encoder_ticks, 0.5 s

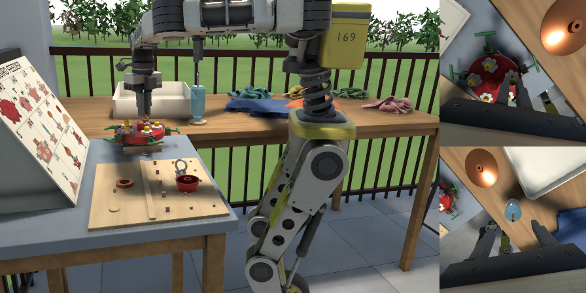R joints 128 61 -123 121 -74 83 -127, 368 -258 1047, 0 0 -100, 0 -100 0, 76. L joints 86 8 -102 71 -90 77 29, 493 6 900, 0 0 -100, -56 -83 0, 14. Torso joints 445. Base. Camera 157 1058 1163, 9 -94 -32, -99 -10 3
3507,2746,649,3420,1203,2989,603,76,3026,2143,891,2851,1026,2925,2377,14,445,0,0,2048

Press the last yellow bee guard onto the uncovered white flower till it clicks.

3507,2746,649,3420,1203,2989,603,76,3005,2139,881,2836,1015,2907,2369,0,445,0,0,2048
